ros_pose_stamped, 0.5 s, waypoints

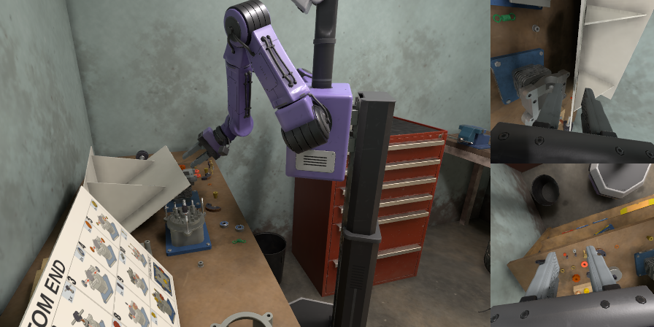R 419 -330 318, 0 0 -100, -39 92 0, 42. L 462 117 194, 78 23 -58, 52 28 81, 30. Base. Camera 1 1001 534, 27 -90 -34, -96 -28 -1
right_pose: {position: {x: 0.4195, y: -0.3296, z: 0.3177}, orientation: {x: -0.201, y: 0.980, z: -0.001, w: 0.000}}
right_gripper: {position: 0.0417}
left_pose: {position: {x: 0.4618, y: 0.1170, z: 0.1936}, orientation: {x: 0.490, y: 0.743, z: 0.350, w: 0.294}}
left_gripper: {position: 0.0300}
base: {forward: 0.0000, left: 0.0000, turn_left: 0.000}

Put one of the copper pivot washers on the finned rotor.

right_pose: {position: {x: 0.4195, y: -0.3294, z: 0.3177}, orientation: {x: -0.201, y: 0.980, z: 0.000, w: 0.000}}
left_pose: {position: {x: 0.4571, y: 0.1357, z: 0.1882}, orientation: {x: 0.416, y: 0.762, z: 0.404, w: 0.289}}
base: {forward: -0.0001, left: 0.0000, turn_left: 0.000}
